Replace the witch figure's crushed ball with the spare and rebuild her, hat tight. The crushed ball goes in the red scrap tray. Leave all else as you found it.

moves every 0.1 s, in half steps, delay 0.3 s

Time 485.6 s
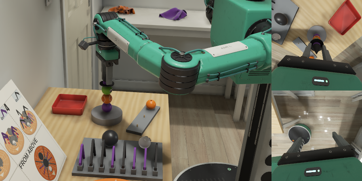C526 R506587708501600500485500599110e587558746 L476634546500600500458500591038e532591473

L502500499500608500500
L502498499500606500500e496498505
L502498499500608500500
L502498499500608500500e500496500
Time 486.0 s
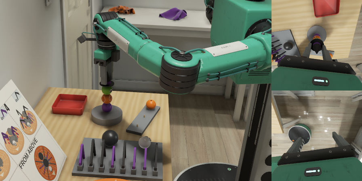C526 R506587708501600500485500599110e587558745 L476634546501600500536500593038e532590473

L502498499500608500500
L502498499500608500500
L502498499502608501500e500498500
L502498499502608501500
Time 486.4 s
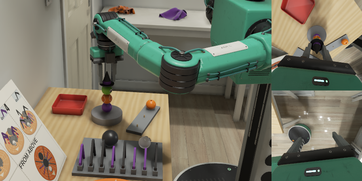C526 R506587708501600500485500599110e587558745 L476634546501600499591500540038e532590473

L501498498499606502500
L502500499499606502500
L502498499500608500500e500498500
L502498499500608500500
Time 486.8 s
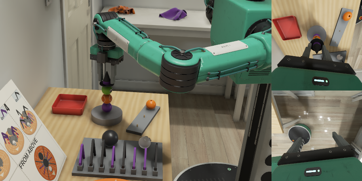C526 R506587708501600500485500599110e587558746 L476634546501600500589499454038e532589473

L502498499500608500500
L502500499502608501500e500500500
L502500499502606501500
L502498499500590500500
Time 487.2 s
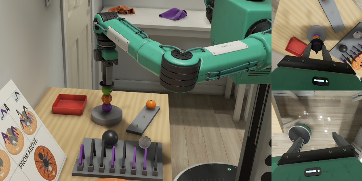C526 R506587708501600500485500599110e587558745 L476634546500600499530499405038e532589473

L502500499500570500500
L501498498500540500500
hold
L502498499
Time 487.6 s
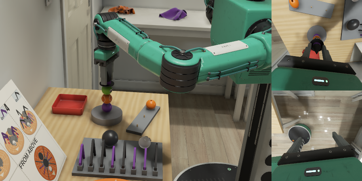C526 R506587708501600500485500599110e587558746 L476634546500600500458500409038e532589472

hold
L502498499502500501482
L502498499
hold
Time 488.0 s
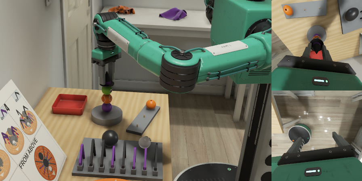C526 R506587708501600500485500599110e587558746 L476634546500600500443500418038e532590473

hold
L502500499500494500500
L502500499500472500500e497492503
L502502499500446500500
